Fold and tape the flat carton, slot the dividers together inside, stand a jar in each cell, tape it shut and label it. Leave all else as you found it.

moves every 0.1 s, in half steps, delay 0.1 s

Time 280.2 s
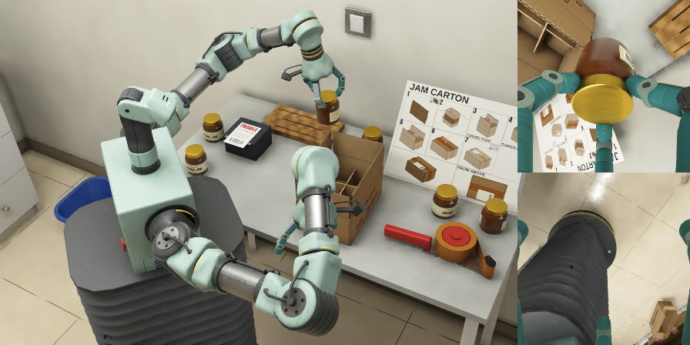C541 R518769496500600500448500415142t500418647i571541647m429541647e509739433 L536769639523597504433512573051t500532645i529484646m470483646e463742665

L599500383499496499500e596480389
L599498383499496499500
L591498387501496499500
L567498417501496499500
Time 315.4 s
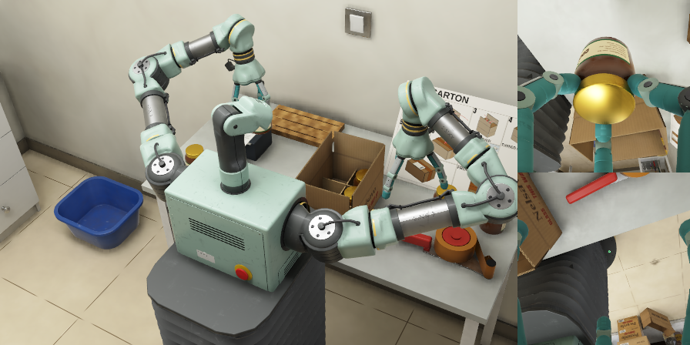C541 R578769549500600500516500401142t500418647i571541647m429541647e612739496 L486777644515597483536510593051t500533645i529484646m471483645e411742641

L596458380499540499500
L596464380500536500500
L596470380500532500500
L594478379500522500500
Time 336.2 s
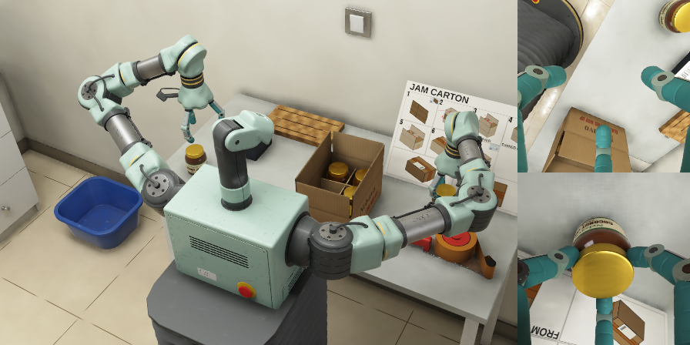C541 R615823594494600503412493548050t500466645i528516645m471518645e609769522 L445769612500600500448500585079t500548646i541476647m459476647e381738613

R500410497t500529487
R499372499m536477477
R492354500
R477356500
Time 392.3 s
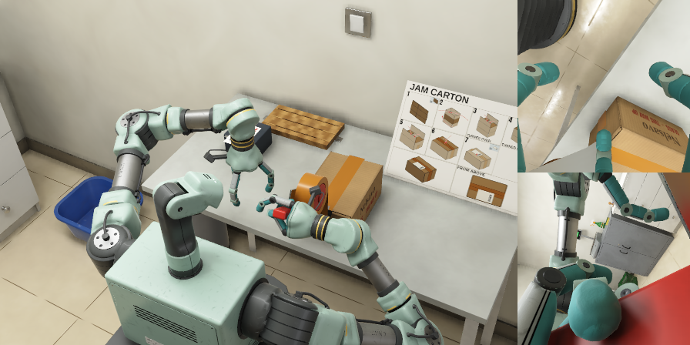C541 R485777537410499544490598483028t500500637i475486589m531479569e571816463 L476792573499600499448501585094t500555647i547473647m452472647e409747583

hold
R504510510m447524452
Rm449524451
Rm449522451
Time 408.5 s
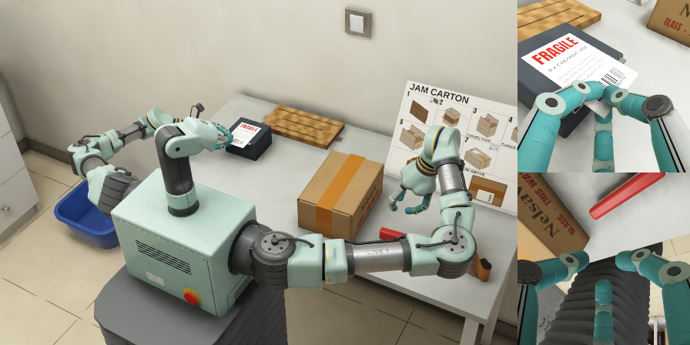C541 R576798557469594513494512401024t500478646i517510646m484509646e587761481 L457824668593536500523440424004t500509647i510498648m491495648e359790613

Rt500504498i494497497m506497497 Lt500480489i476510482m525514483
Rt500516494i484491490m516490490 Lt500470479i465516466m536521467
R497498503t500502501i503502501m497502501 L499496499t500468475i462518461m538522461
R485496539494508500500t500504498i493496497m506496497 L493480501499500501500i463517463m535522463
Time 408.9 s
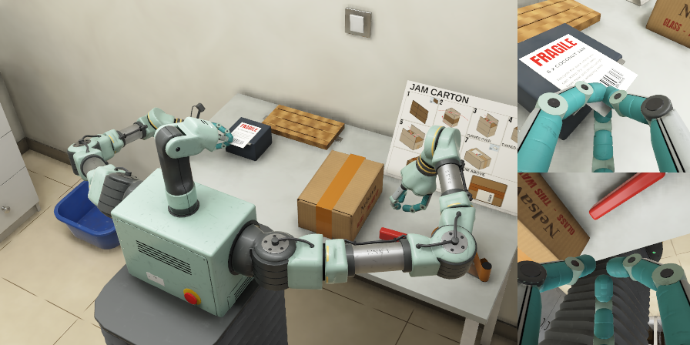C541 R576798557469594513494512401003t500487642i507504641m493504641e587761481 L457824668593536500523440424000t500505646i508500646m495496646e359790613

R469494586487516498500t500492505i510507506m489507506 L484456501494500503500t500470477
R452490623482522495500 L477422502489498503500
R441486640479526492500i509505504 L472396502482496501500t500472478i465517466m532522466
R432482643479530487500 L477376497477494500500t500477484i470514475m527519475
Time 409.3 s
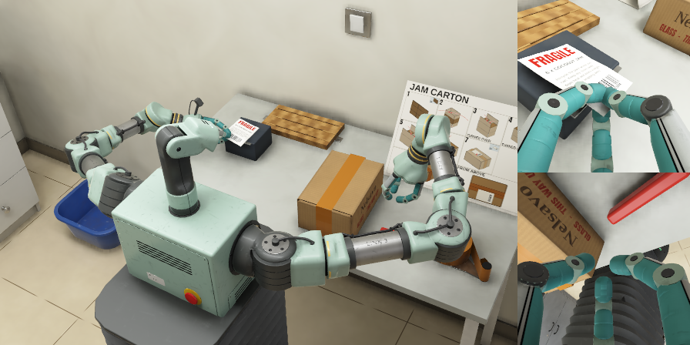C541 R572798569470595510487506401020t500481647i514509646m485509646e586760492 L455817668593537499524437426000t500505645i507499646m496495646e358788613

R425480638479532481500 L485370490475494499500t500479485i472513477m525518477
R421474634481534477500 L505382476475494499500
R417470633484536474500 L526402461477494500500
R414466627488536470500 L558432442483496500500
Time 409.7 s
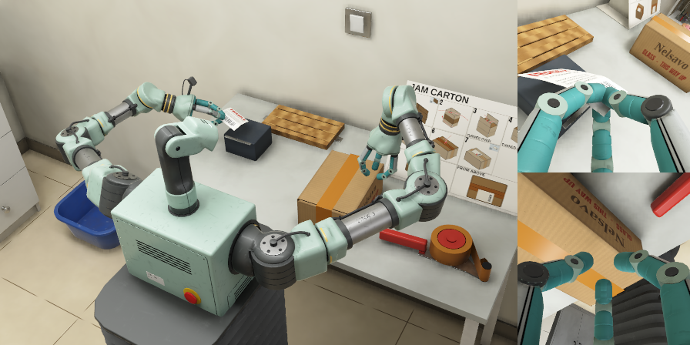C541 R561795591480598502471496405024t500480647i517510647m483510647e579755518 L453799667593537497526428436000t500505645i508499646m496495646e354779614

R413464620491536467500 L581456425487498501500e515484513
R433470586496528473500 L599474413490498501500e526488519
R459480547 L609482406490500501500
L615486401490500501500
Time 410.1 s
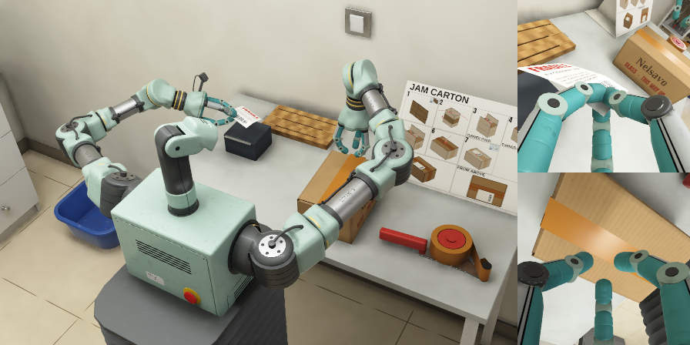C541 R549790609496600499454497411024t500480647i517510647m483510647e564747539 L465792657593537496528424442000t500505645i508499646m496495646e354775615

L618486398490500501500
R502498496500500500500 L617488399490498501500
R500498497 L614488402490498501500
L612490403490498501500
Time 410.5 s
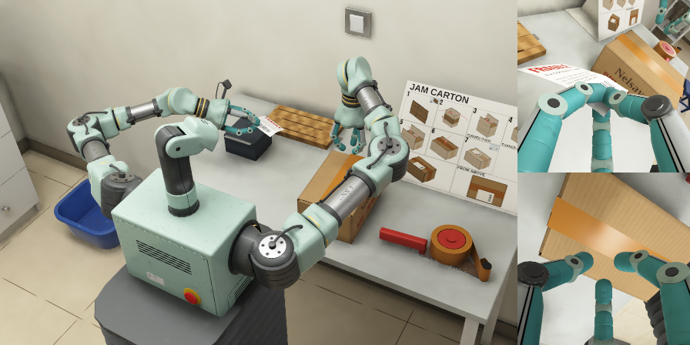C541 R549790610498600499452498412024t500480647i517510647m483510647e562746542 L484791642592538494529421446000t500505645i508499646m496495646e362774619

L614488402490498501500
L615488401490498501500
L617488399490498501500
L615488401490498501500e618502528
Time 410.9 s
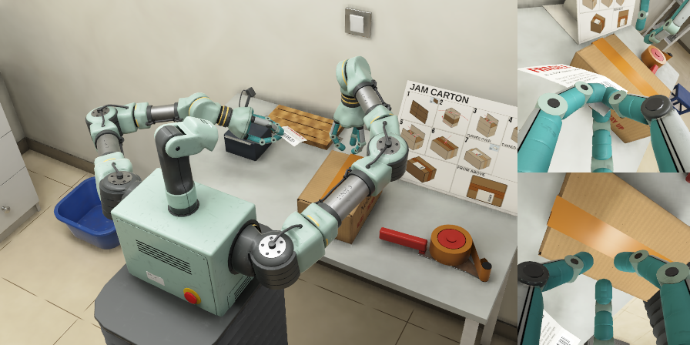C541 R548790610498600499452498412024t500480647i517510647m483510647e562746542 L501790627592538493530419450000t500505645i508499646m496495646e375771625

L614488402490498501500e628514521
L614488402490498501500e633522514
L609490406492498500500e631522507
L584492428493498498500e603520501
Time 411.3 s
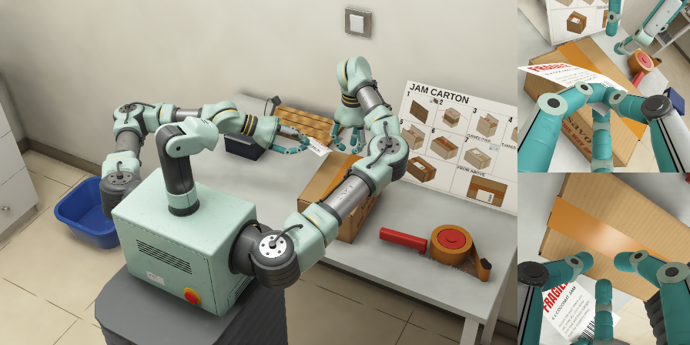C541 R549790610498600499452498412024t500480647i517510647m483510647e562746542 L519789612592539492531417455000t500505645i508499646m496495646e393772629

L549494456e562512498
Le527504499
hold
hold
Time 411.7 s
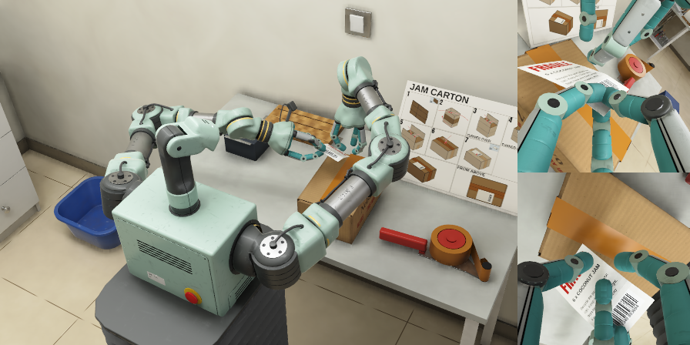C541 R549790610498600499452498412024t500480647i517510647m483510647e562746542 L527788605592538491531415457000t500505645i508499646m496495646e406774629

hold
hold
hold
hold
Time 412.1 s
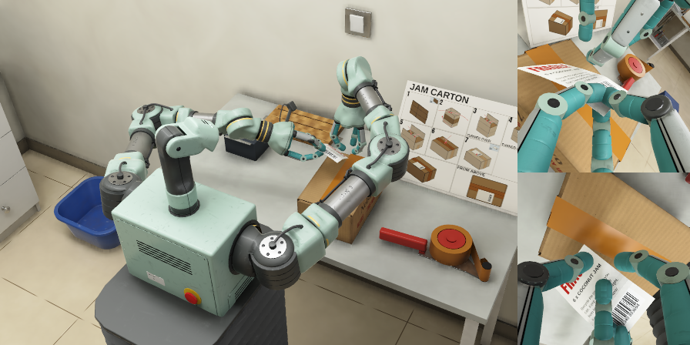C541 R549790610498600499452498412024t500480647i517510647m483510647e562746542 L527788605592538491531415457000t500505645i508499646m496495646e406774629

R500498497
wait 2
R490508504500514500500 L500524497494500506500
R480518511500530500500 L499550496487500510500
R471526516500542500500 L496568490478500515500
R467530518500546500500 L490568484474500516500
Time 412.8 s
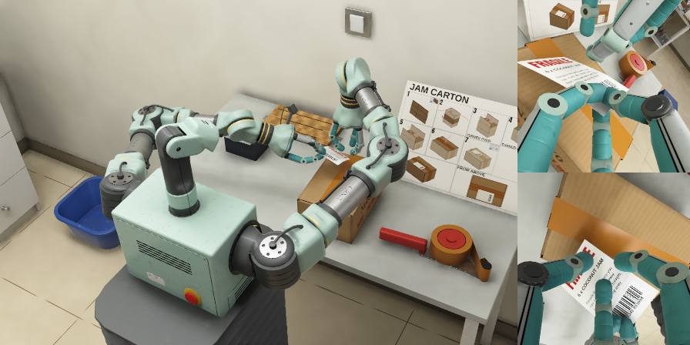C541 R547792611498600499442498418024t500480647i517510647m483510647e561748543 L527794605591541489534414461000t500505645i508499646m496495646e406777629

R466530519500548500500 L488562481473500518500
R464530518500548500500 L488556479474500516500
R464530518500548500500 L488554479476500515500
R464532512503546500500e483544525 L488550479478500515500
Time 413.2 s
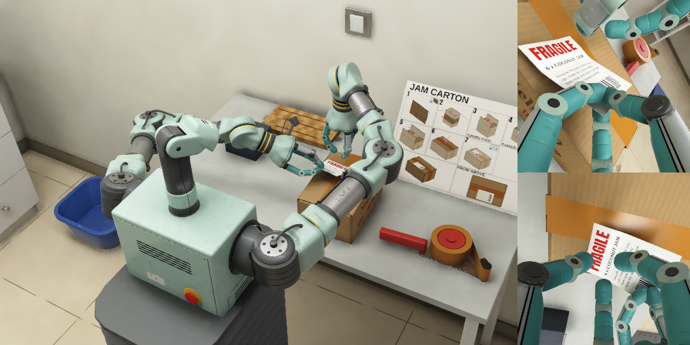C541 R542797614498600500426498433024t500480647i517510647m483510647e559751546 L526802603587546484541413472000t500505645i508499646m496495646e406779628

R462548484503534500500 L490536484
R459566454
R466572447500508500500 L497506494497500503500
R477566459 Lt500482489i476511483m521515483
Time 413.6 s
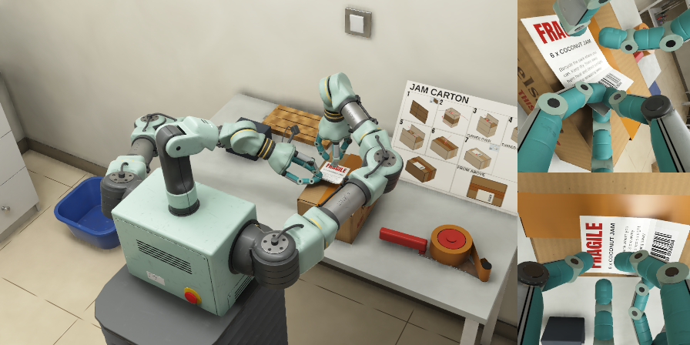C541 R536805612498600501415499447024t500480647i517510647m483510647e559759547 L524808601585550480546414479000t500505645i508499646m496495646e406782627

R488544479 Lt500494497i491504495m508506495
Lt500501500i500499500m499500500
Lt500502500i501499500m498500500
R499508496t500500499 Lt500503499i502498499m497499499
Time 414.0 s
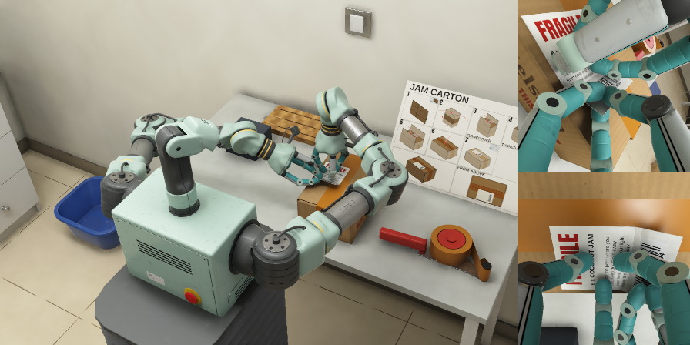C541 R535811609498600501415499448024t500479647i517509646m483510647e562766544 L524809600584550480546414480000t500506646i510499647m496493646e406782627

Rt500501499 Lt500504499i503498499m496499499
Lt500509500i505495500m489498500
Lt500509501i504494500m488498500
Ri501502501 Lm488499500
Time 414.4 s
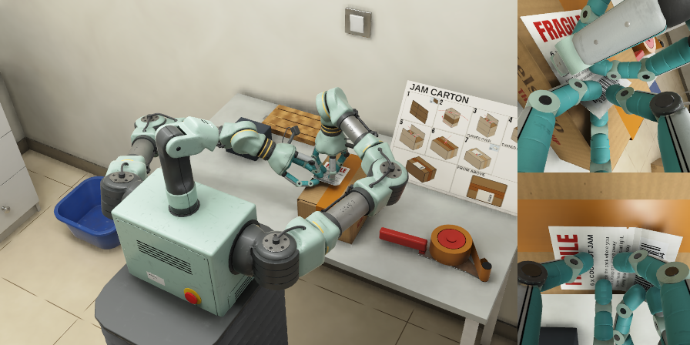C541 R535811608498600501415499448023t500480646i517509646m482510646e562766544 L525809601584550480546414480014t500515646i514494646m490488646e406782627

Ri501502502 Li502497500m490501500
Lm491502501
Ri502502502 Lm492503501
Lm492504501
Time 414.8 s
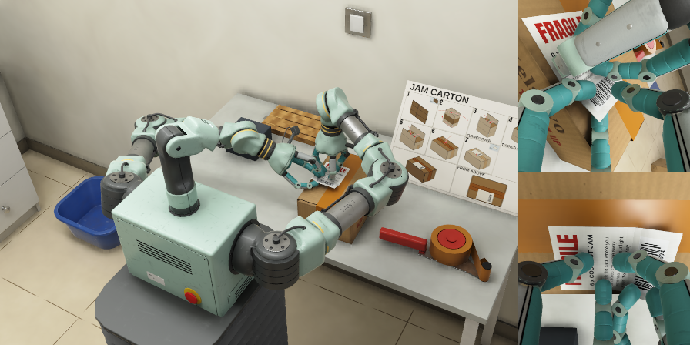C541 R535811608498600501415499448023t500480646i516509646m482510647e562766544 L525809601584550480546414479021t500517646i516492646m485487645e406782627

Rm501501500 Lm492505501
Rt500500501i503503502 Lm493506501
Lm493507501
hold
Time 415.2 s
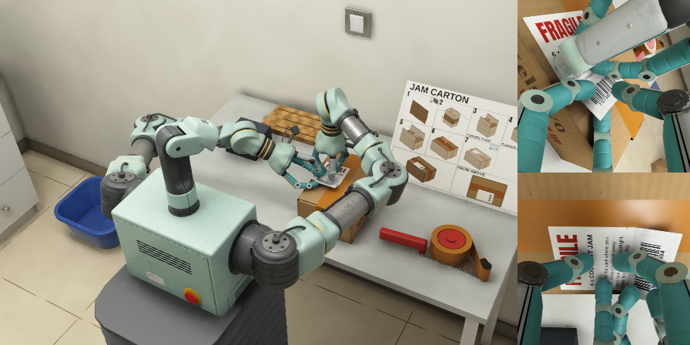C541 R535811608498600501415499448023t500480646i516509646m483510646e562766544 L524809601584550480546414479021t500518646i516492646m483489646e406782627

R497506497i503503502 L497494494m494506502
Ri504504502 L482484498
Rm500499500 L463474502m495505502
L448464506
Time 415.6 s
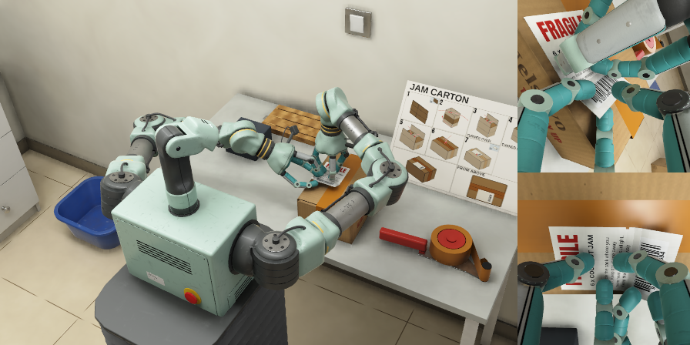C541 R535811608498600501415499448022t500481647i516510646m483511646e562766544 L523808601584550480546414479021t500518646i516491646m482491648e406782628

R499506499500494500500i504503503 L435458507m497504499
R508504514500470500500t500497501i505502503 L429450504m503498498
R519504532500442500500 L435446496m505496499
R532504547500418500500 L437438489m505496499
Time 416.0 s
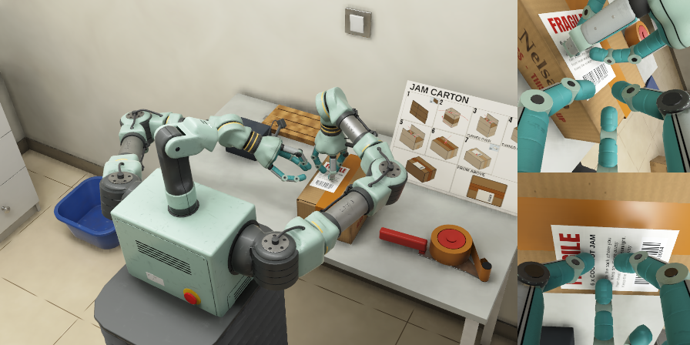C541 R535811609498600501418499442024t500480647i517512647m483510646e562766544 L514802602584550480546414479021t500518646i516491646m480494647e397778628

R537504550500412500500t500500499 L439438486
R526492533500432500500i503497501 L455454488
R513480507
R492478477503480500500i503496500
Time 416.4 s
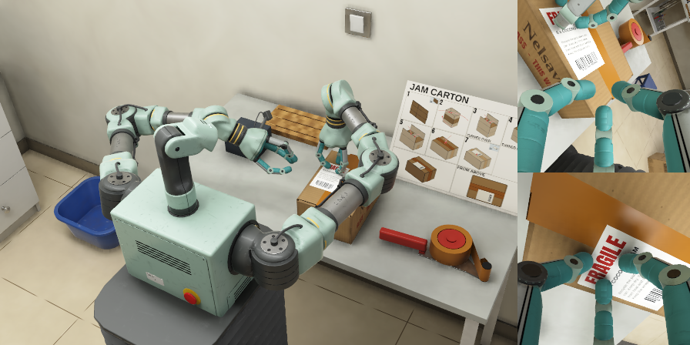C541 R539811616498600499448498415026t500480646i519514648m483510646e558761548 L505794601584550480546414480020t500518646i516491646m484491647e388773628

R478482454503492500500i500497499e526508475 L497494494
R476500449i498498498
R478518454i497499499
R475522454
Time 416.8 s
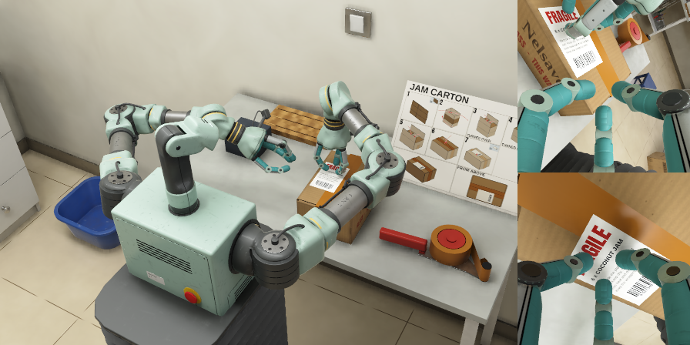C541 R536809610498600500453499412025t500480646i519510647m483510646e561760545 L505793600584550480546414479020t500518646i516491646m484491647e387772628

R473514449
R467506440
R465502431
R463502430t500500501
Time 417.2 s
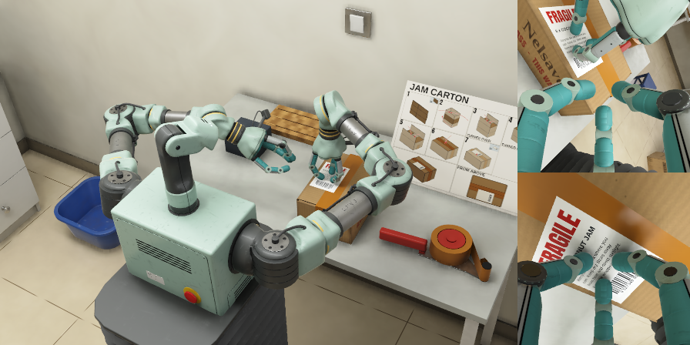C541 R532811603498600500453499412023t500480646i516508646m483509646e564764541 L504793600584550480546414480020t500518646i516491646m484491647e387772628

R465502431t500501501i501503501m499501500
R474502450i502503501
R485504467
R493504484
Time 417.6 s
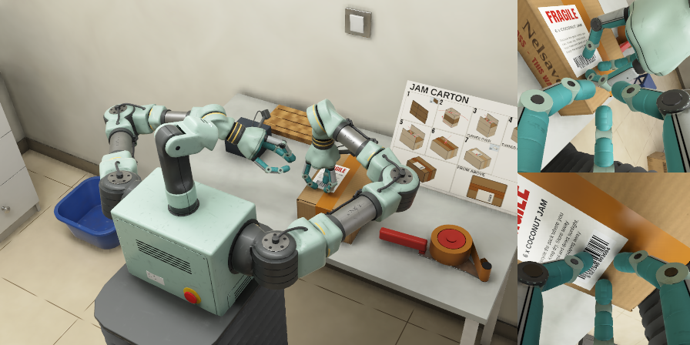C541 R528811594498600501453500412024t500480647i517511647m483510646e568765537 L504793600584550480546414480020t500518646i516491646m484491647e387772628

Ri500499500
hold
hold
R503466494 L493486501t500509500i507495500m493496500
R513432493t500497499i503502500m497502500 L486478505t500518500i515491500m486492500
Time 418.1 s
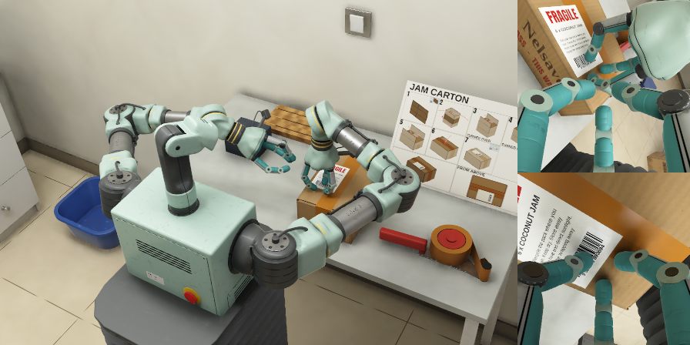C541 R527811593498600501453500412025t500479647i518510647m482510646e568766536 L504793600584550480546414480020t500518646i516491646m484491647e387772628

R537406489t500488499i511506500m490506500 L480468511t500519500i516490500m484491500
R561402483t500482500i515509500m485509500 L477466511m488493500
R583412473 L477464511
R597420468m492504500 L477466511
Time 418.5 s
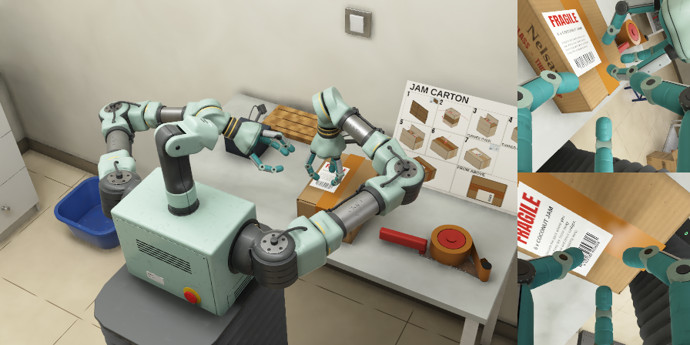C541 R533799592498600500453499412049t500467647i528516647m472516647e570757534 L502789602584550480546414479057t500537646i531482646m469482647e384770627

R605424465 L477466511
R607426464e525450440 L477464511
R608424465 L477464511e477480497
R607426464 L477466511e477482497
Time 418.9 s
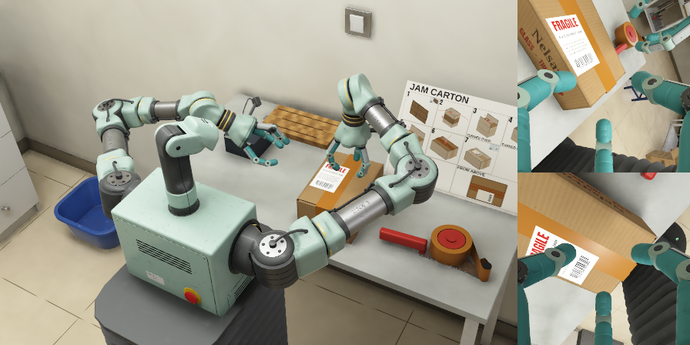C541 R549787587498600500453499412060t500462647i533519647m467519646e574748525 L498784604584550480546414480060t500538646i533481646m467481647e380767627

R607426464 L477466511e482480495
R601428467 L477468511
R573446475 L483474508
R543470484
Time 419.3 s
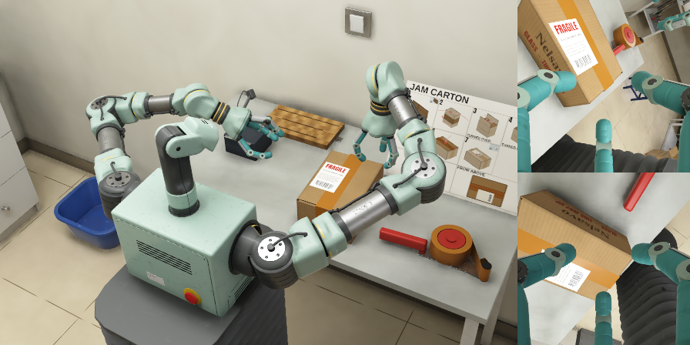C541 R565776582497600500453498412060t500462647i533519647m467519646e577739516 L495779606584550480546414480060t500538646i533481646m467481647e377764626

R516488493
hold
L499496499
hold
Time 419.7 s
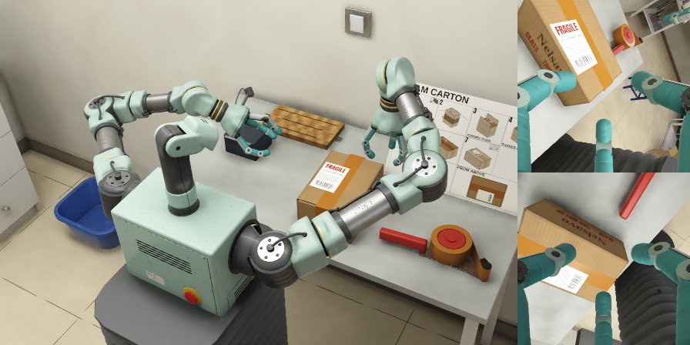C541 R569774581497600500453498412060t500462647i533519647m467519646e577736514 L494778607584550480546414480060t500538646i533481646m467481647e376763626

hold
hold
hold
R497498497
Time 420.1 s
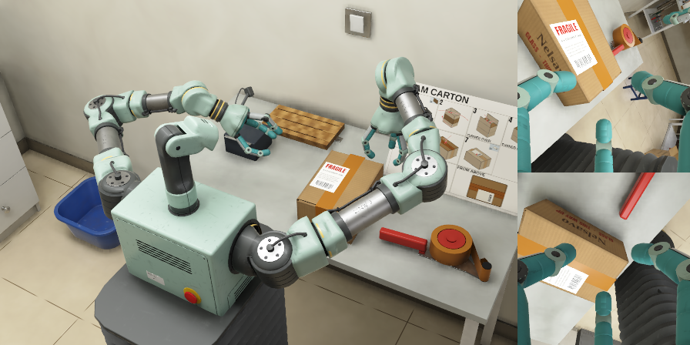C541 R569774581498600500453499412060t500462647i533519647m467519646e577736514 L494778607584550480546414480060t500538646i533481646m467481647e376763626

hold
hold
hold
hold
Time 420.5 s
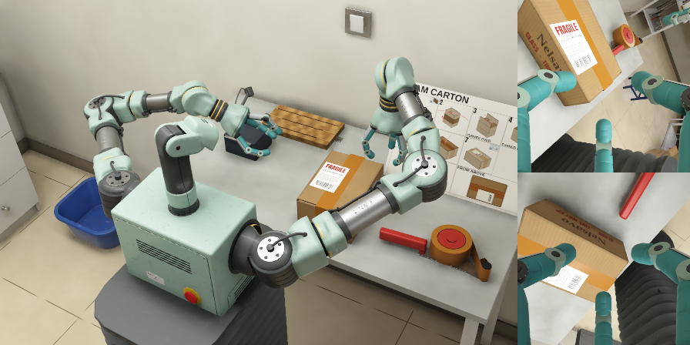C541 R569774581498600500453499412060t500462647i533519647m467519646e577736514 L494778607584550480546414480060t500538646i533481646m467481647e376763626

done
